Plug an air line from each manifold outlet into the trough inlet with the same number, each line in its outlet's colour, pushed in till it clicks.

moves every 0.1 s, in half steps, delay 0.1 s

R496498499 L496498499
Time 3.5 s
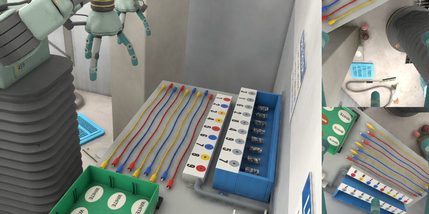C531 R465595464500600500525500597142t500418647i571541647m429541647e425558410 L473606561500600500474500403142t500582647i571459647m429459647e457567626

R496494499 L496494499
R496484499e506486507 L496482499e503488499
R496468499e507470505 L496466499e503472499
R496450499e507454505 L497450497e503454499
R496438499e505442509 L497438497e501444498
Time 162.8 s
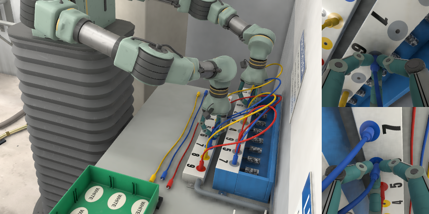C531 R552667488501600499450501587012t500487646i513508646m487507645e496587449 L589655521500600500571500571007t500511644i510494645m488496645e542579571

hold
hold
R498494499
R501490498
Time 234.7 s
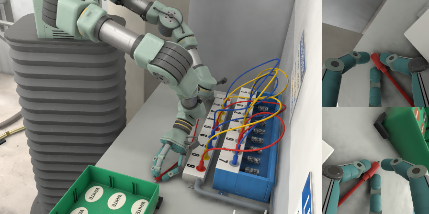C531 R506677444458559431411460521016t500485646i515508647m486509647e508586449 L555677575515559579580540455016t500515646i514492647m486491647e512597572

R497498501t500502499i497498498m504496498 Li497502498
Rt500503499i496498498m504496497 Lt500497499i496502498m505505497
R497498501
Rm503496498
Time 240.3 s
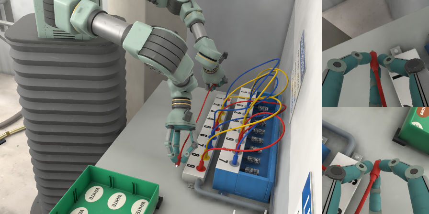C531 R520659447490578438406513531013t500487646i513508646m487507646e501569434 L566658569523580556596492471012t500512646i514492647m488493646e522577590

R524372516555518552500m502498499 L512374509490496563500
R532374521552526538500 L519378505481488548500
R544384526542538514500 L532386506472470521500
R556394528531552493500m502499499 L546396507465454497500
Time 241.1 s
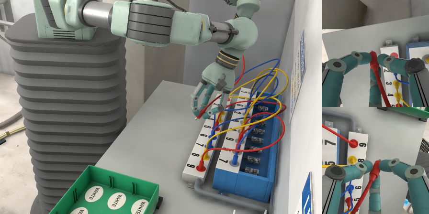C531 R538623456470595490431486571013t500487646i513508646m487506646e494553428 L578622570494597524599504510012t500512646i514492647m488493646e522557594

R586452577506546468500 L524454509481468484500
R593472597501536470500 L512474509488482491500
R599482610498532471500 L505484510493490497500
R600486612498530471500 L502488512494494498500
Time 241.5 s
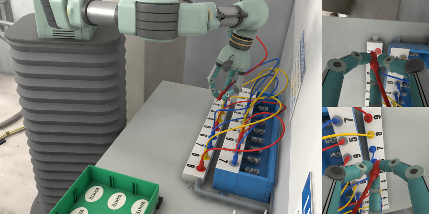C531 R554616471486599498449495586013t500487646i513508646m487506646e502553436 L583617570498599514597499525012t500512646i514492647m488493646e522555598

R599488614499528470500 L499488513494496498500
R597490615499528470500 L495490513494498498500
R591496618499526470500 L488496515496500500500
R583504623498526471500 L482504519499502504500
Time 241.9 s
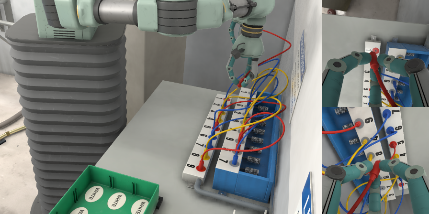C531 R572615490502600498464503593013t500487646i513508646m487506646e512554451 L583615572498599511596499526012t500512646i514492647m488493646e522554602

R574514628498524471500 L472514523500504506500m502502500
R568522632498522471500 L466522527501506509500
R566526633496522471500 L461528528502508512500
R564528633496520473500 L461530528502510512500
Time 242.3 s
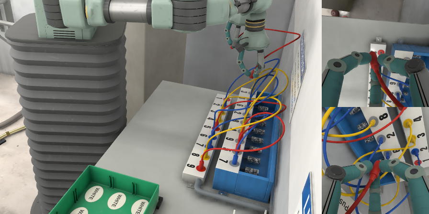C531 R586619512518598495478509597013t500487646i513508646m487506646e519559471 L579619576494599511597503523012t500513646i513492647m488494647e522555608

R560532627496520473500 L463532524502510512500
R548550607498516478500 L466542521501508509500
R531578574498512484500 L472560511e503548510
R514602542499506491500 L479578505501502503500e503560503
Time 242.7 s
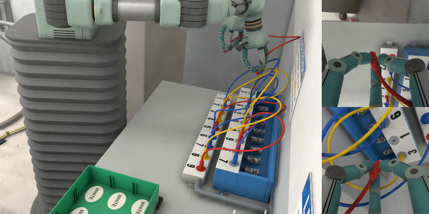C531 R596627532530595491490513599013t500487646i513508646m487506646e522566493 L573626580489599513598509519012t500513646i513492647m488494647e522559613

R502610516 L486586497
R499598504 L491580494
R496572499501500498500 L495562496
R494544498 L494540498
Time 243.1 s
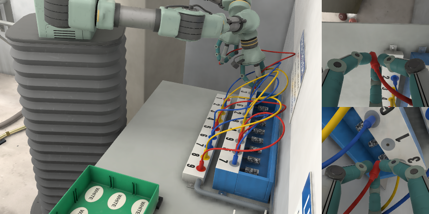C531 R597645534531595490491513599013t500487646i513508646m487506646e521577499 L572641580488598513598509518012t500513646i513492647m488494647e522569613

L496520500
R494504500 Li498502499m502500498
hold
L496496499
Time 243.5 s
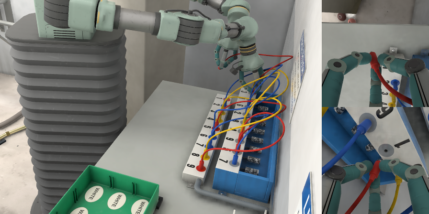C531 R597648534532594490491513599013t500487646i513508646m487506646e521579499 L572643580488598513598509518012t500513646i513492647m488494646e522571613

hold
hold
hold
R491496496 L494496498
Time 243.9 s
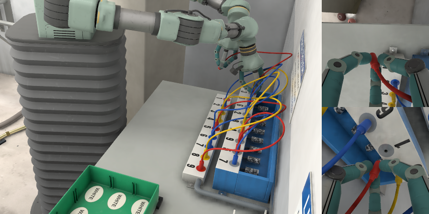C531 R597648534532594490491513599013t500487646i513508646m487506646e521579499 L572643580488598513598509518012t500513646i513492647m488494646e522571613

R491494494
L494496498
hold
hold
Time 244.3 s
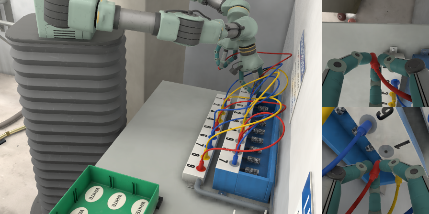C531 R596648534532594490491513599013t500487646i513508646m487506646e521579498 L572643579488598513598509518012t500513646i513492647m488494646e522570613

R494504498
R494512500
R487520499499500497500 Li498502499m501500500
R484520502497500497500
R483516500
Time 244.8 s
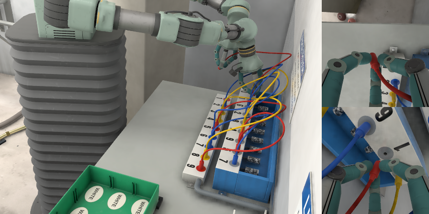C531 R596650534532594490492513599013t500487646i513508646m487506646e521581498 L572643579488598513598509518012t500513646i514492647m488494646e522570613

R485510500
R490508498
R492506499504500501500
R494504498515500506500
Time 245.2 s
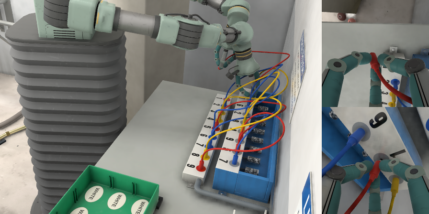C531 R594653534533594489492514599013t500487646i513508646m487506646e520582497 L572643579488598513598509518012t500513646i513492647m488494646e522570613

R495502496524500509500
R496500494528500511500 L496496499
R495500496526498510500
hold
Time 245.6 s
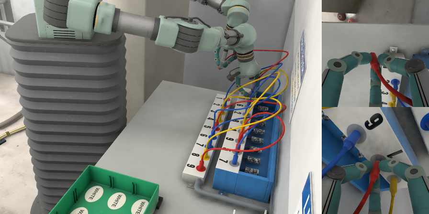C531 R594654534528596501491501600012t500487646i513507646m487506646e520583492 L572643579488598513598509518012t500513646i513492647m488494646e522570613

hold
hold
R496496499
hold
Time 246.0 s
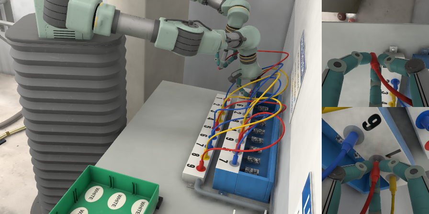C531 R594654534526596506490496599012t500487646i513507646m487506646e520584492 L572643579488598513598509518012t500513646i513492647m488494646e522570613

hold
hold
Rt500505498i493496497m508497497
R496498500t500511495i487492492m514493492
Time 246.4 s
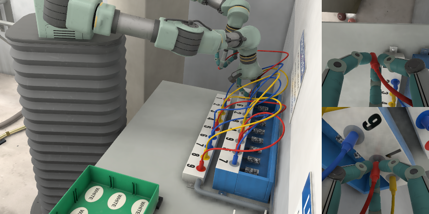C531 R594654534526596506490496599012t500487646i513507646m487506646e520584492 L572643579488598513598509518012t500513646i513492647m488494646e522570613

Rt500515492i481489488m519490488
Rt500515492m519490488
R494498500502500501500
R494500500
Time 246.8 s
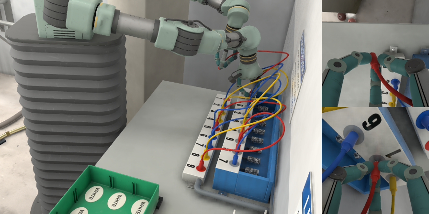C531 R594654534526596506490496599008t500488645i511506645m489505645e520584492 L572643579488598513598509518012t500513646i513492647m488494646e522570613

R494504500
R496512500501500498500
R496520500t500516491i479488486m521489486
R494528500t500518489i477487483m523488483
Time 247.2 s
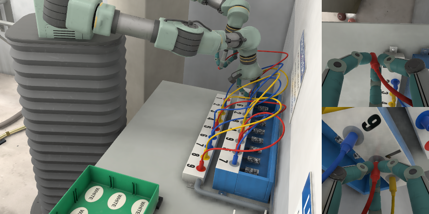C531 R594654534526596507490496599008t500489645i511506645m489505645e520585492 L572643579488598513598509518012t500513646i513492647m488494646e522570613

R494534500501500498500t500520488i474486481m526486481
R494542500501500498500
R496544500i475485482
R494538500m526487481
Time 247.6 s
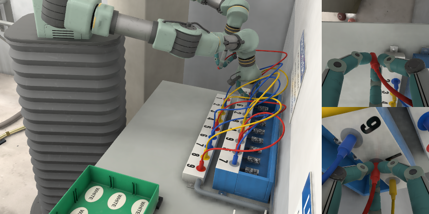C531 R594657534528596507490495599007t500489645i510507644m489505645e519587492 L571643579489598513598509518012t500513646i513492647m488494646e522571612

R494530500
R494520500
R494510500500502504500
R494500500500500506500
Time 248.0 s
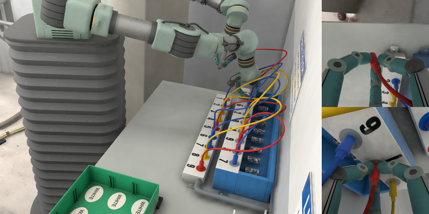C531 R594657534528596507490496599007t500489645i510507644m489504645e520586493 L571643579489598513598509518012t500513646i513492647m488494646e522571612

R494496500
hold
hold
hold
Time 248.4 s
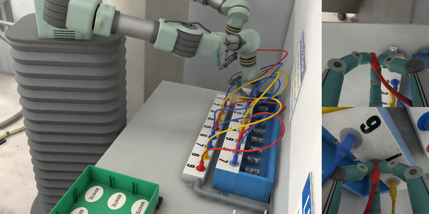C531 R594656534525596507490496599007t500489645i510507644m489504645e520586493 L572643579488598513598509518012t500513646i513492647m488494646e522570613

Rt500517490i479487485m523489484
Rt500506496i490494494m511495493
Rt500495501i503501501m498503500
R494498500t500492501i507503502m494505501
Rt500491502i508504503m494506502
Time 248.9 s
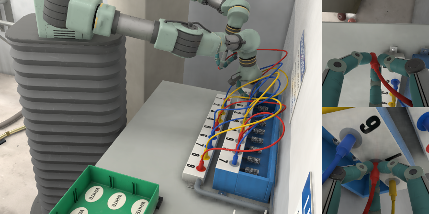C531 R594656535525596507490496599012t500486645i511507645m487505645e520586493 L572643579488598513598509518012t500513646i513492647m488494646e522570613

Rt500492502i508504503m495505502
Ri508504503m498502501
Rt500496501i508504503
R494498498i508504503m501499500
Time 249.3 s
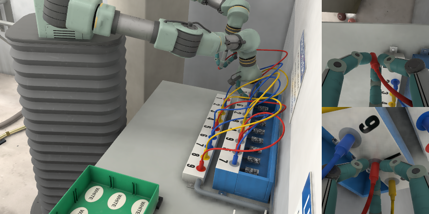C531 R594656535526596507490495599024t500478647i515509645m482511647e520585493 L572643579488598513598509518012t500513646i513492647m488494646e522570613

R494496498i508504503
R494480498i509504503
R494458498t500500501
R494422498t500501500
R494390498i498499500
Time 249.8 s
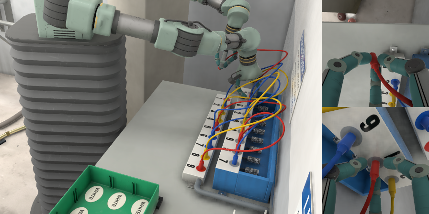C531 R594653535525596507490495599030t500477648i523512648m483510647e520582491 L572643579488598513598509518012t500513646i513492647m488494646e522570613

R492360499t500502499i495498499
R491342501
R477338499i496498499
R455348500t500501500i498499499
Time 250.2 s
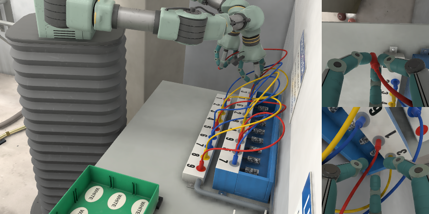C531 R593629534526596507490495599026t500479647i519511647m483510647e522567486 L572643579488598513598509518012t500513646i513492647m488494646e522570613

R418384496499498504500
R381432492499494508500
R352478487497488512500
R337508483496484516500
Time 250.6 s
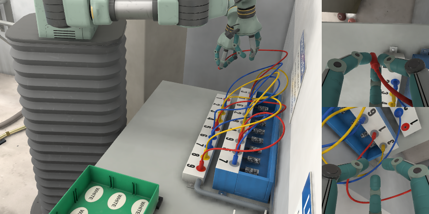C531 R579611534524597507488496599024t500480647i517510647m483510647e520557473 L572643579488598513598509518012t500513646i513492647m488494646e522570613

R332522479497482518500
R333530475496482520500 L497498497499500497500
R346532459496480520500 L499498487494496493500
R371534434496480520500 L502500473488494487500
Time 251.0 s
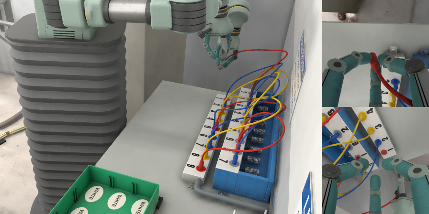C531 R551615530514599507479496598024t500480647i517510647m483510647e516558459 L572643579489599513598508518012t500513646i513492647m488494646e522571613

R393534411496480520500 L503502460483490483500
R408538395496480522500 L504502452480490479500
R415536387496478522500 L505502448477488476500
R416536385496478522500 L507502445475488475500
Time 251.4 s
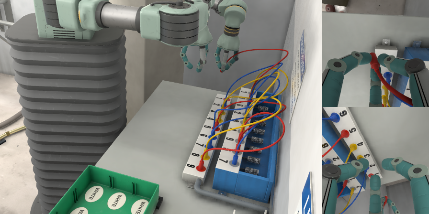C531 R532621515502600505467496594024t500480647i517510647m483510647e508562443 L573644572499600503597501523012t500513646i513492647m488494646e521573617

R418536386496478520500 L506502446475488475500
R417536388496478520500 L506502446477488476500
R424532397495480519500 L505510450478488479500
R434526412495484517500 L503526458481490482500
